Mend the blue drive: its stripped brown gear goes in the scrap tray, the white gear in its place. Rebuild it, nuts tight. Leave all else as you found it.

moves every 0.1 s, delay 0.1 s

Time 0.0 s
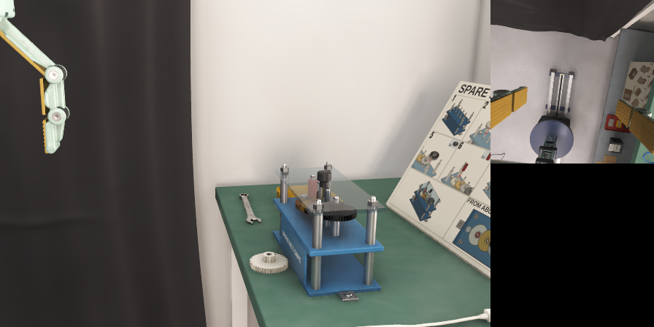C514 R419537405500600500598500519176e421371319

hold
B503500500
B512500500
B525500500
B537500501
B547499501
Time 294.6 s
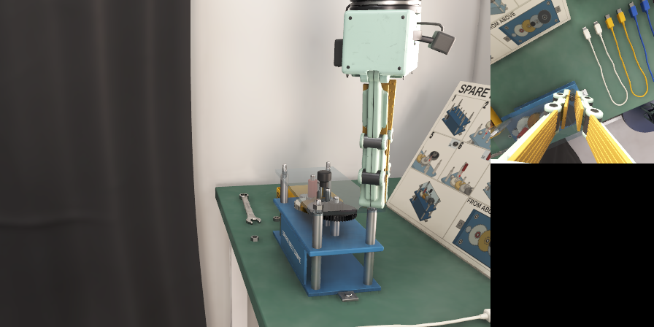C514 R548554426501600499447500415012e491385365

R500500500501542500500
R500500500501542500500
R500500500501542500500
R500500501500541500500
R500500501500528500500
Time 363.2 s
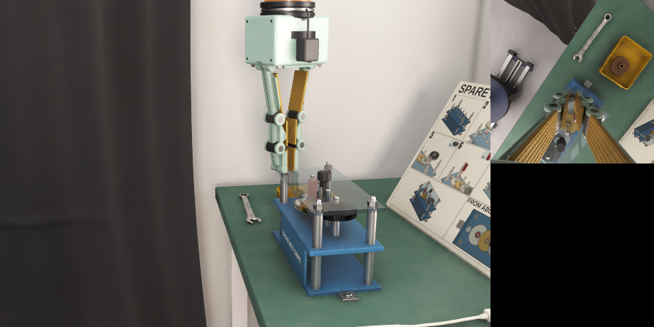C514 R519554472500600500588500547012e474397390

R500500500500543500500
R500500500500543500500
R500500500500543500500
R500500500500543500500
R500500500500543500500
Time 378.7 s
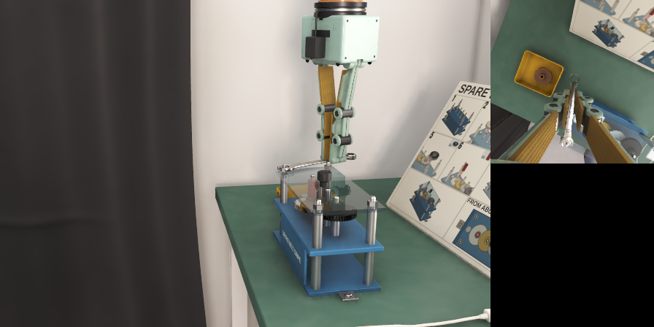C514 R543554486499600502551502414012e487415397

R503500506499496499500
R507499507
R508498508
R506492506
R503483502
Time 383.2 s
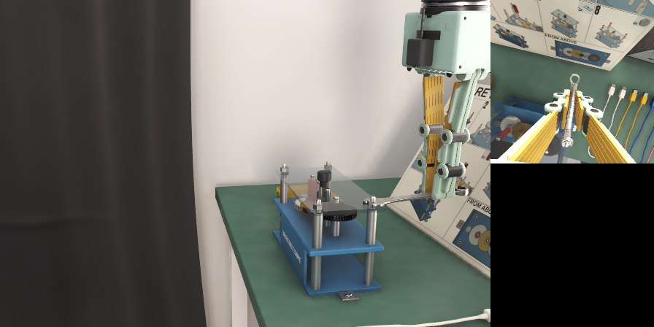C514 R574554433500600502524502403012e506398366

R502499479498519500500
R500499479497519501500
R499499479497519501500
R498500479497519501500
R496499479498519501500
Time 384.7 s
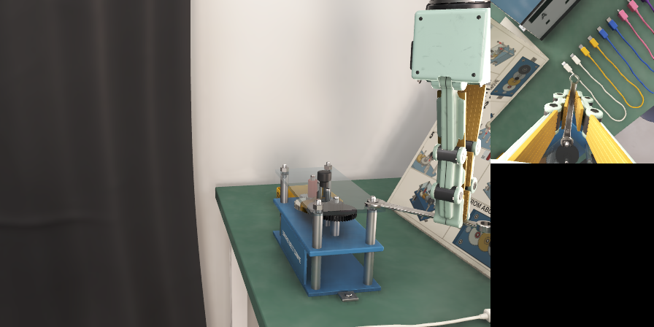C514 R568554407503600502430504429012e502384353

R481500485498519504500
R480500487498519504500
R478499488498519504500
R477499489499519504500
R477500490499520504500
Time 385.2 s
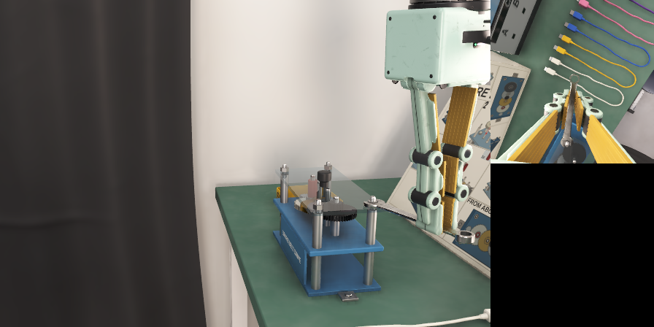C514 R560554402503600501410503456012e498380351

R476500492499520504500
R476500494499519504500
R475500495499519504500
R474500497500519504500
R474500499500520504500
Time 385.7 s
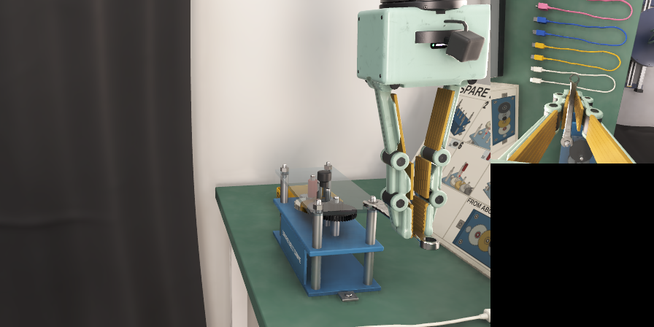C514 R551554399504600500401504489012e493376350

R474500501500519505500
R474500502500519505500
R474500504501519504500
R474500506501520504500
R474500508501519504500
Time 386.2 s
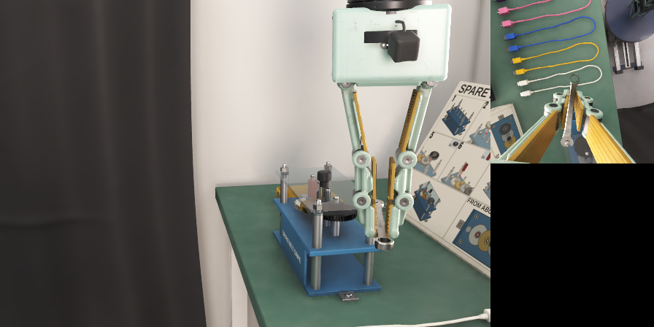C514 R542554399503600499403503523012e488374352

R475500510501519504500
R477500511501518504500
R482500509502512504500
hold
hold
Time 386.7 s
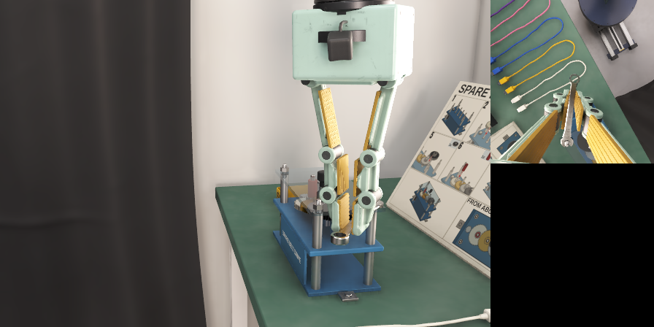C514 R535554402503600499413503549012e485373354

hold
R499500501501497502500
R504500497501494502500
R504500495
R501500494
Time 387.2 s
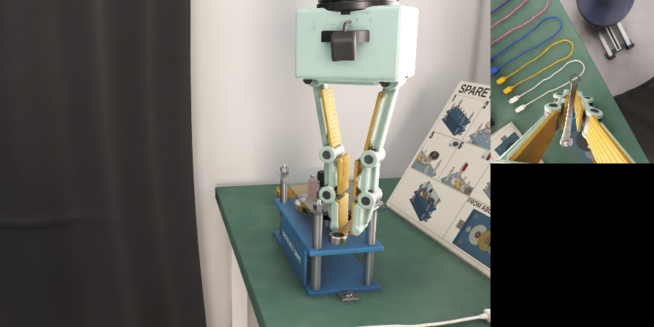C514 R536554401500600500411500545012e487373352

R498499491
R497497489
R499490491
R500483497499497500500
R502477501499489500500
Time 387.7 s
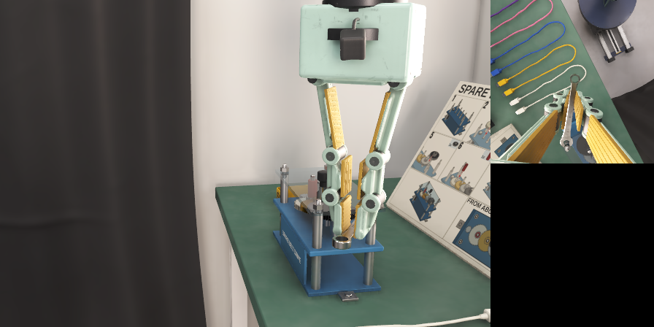C514 R535551397500600501410500544012e485370348

R503476504499479500500
R507483507500470500500
R511493510500464500500
R516501514500462500500
R519501516500462500500
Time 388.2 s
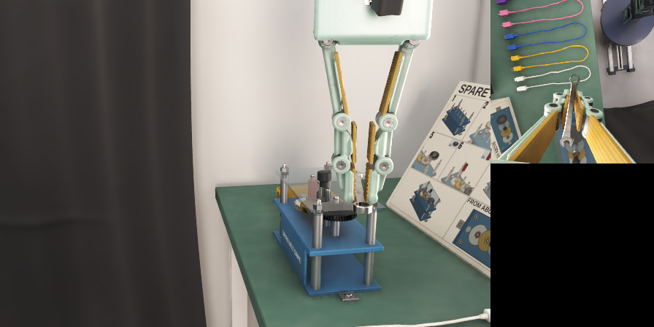C514 R539543400500600500400500498012e484369348

R522499519501462500500
R524500522501461500500
R525501523501462499500
R524501522501462499500
R522500520501462499500
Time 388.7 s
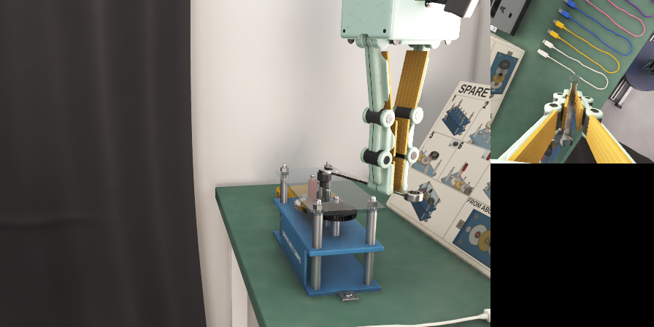C514 R550544411499600499425498434012e491377354

R519500518501462499500
R516501515502463499500
R513503511502466499500
R509513507501478499500
R505522504501490499500
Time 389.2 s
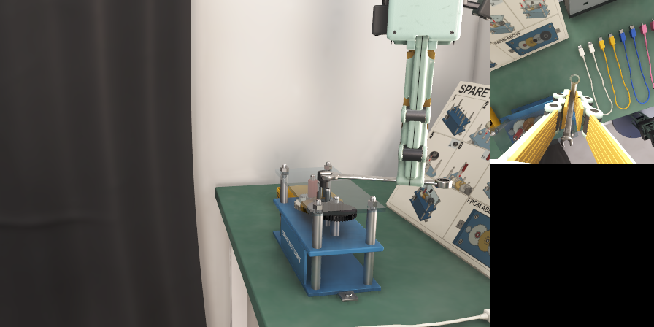C514 R559544419499600499480499402012e496383358

R502523503
R500517500
R499510500
R500506500
hold
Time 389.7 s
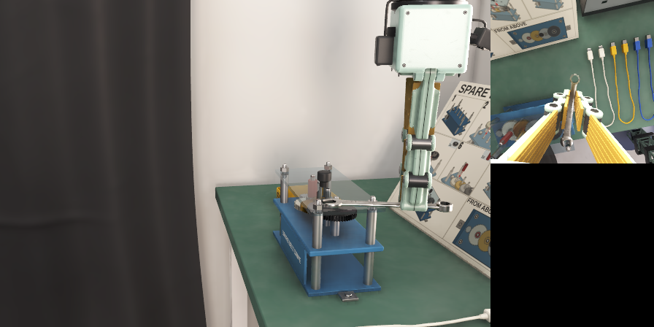C514 R560554419500600500484500401012e498387361

R500500500
hold
hold
hold
R498500500
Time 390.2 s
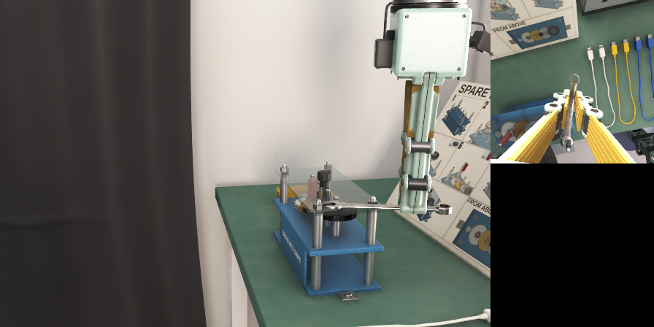C514 R560554419500600500484500401012e498387361

R496500500
R495500500
R494500499
R492500499
R491500499
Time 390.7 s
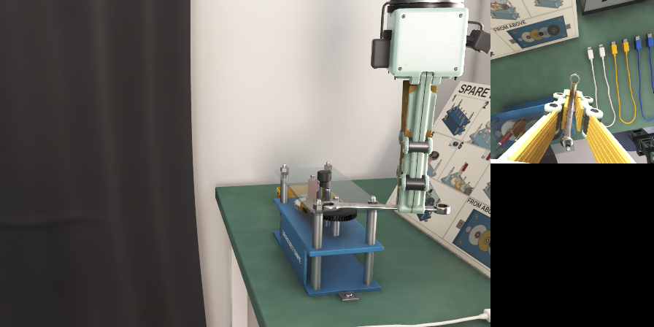C514 R559554419501600501483501401012e497386360

R489501499
R488501498
R496500499500500501500
hold
hold
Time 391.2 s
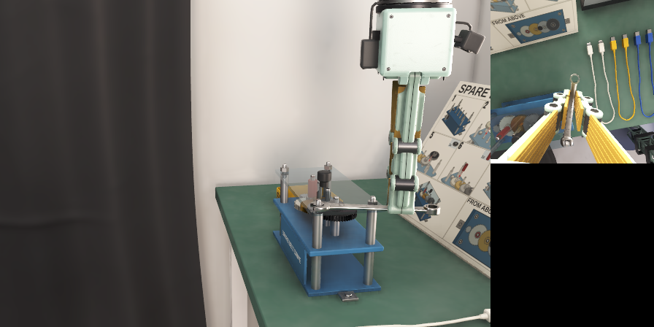C514 R555554419501600500484500401012e496385361

hold
R497500492500508499500
R495500484500516500500
R494500480500520500500
R493500480499519501500
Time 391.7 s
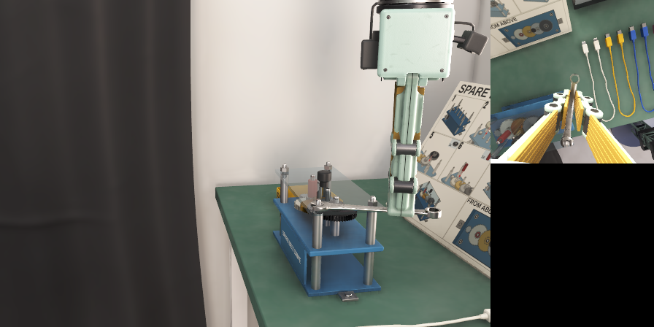C514 R554554415501600502470502405012e495382357

R491500481498519502500
R490500482498519502500
R488500483498519503500
R487500483498519503500
R486500484498519503500
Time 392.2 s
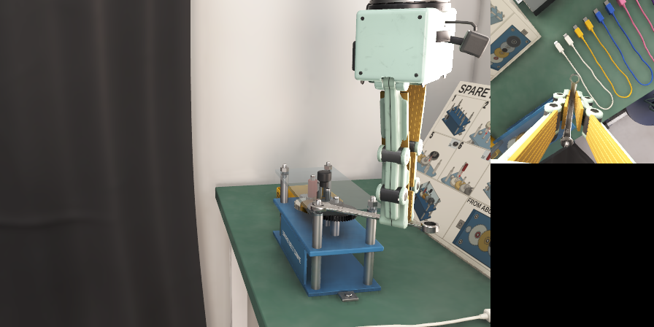C514 R550554406502600502439503421012e493378353

R484499485498519503500
R483499486498519503500
R482499487498519503500
R481500488499519503500
R480500489499519503500
